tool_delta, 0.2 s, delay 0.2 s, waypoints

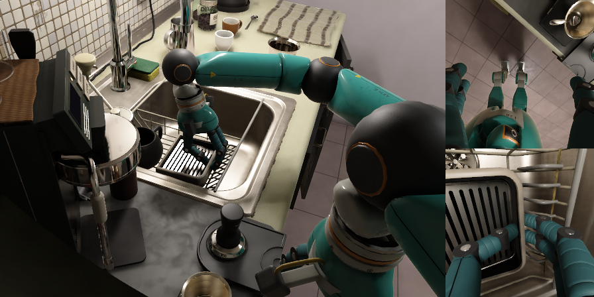R 22 584 647, 31 94 -10, 90 -33 -29, 2, tips 0 -9 142, 12 10 147, -12 10 147. L 130 383 179, 0 100 0, -25 0 97, 126, tips 0 75 145, 12 -74 147, -12 -74 147. Camera 565, 6 64 76, 100 -9 0

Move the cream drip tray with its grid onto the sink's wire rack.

R498499501500500500498t500521489i500474485m500475485 L500500499
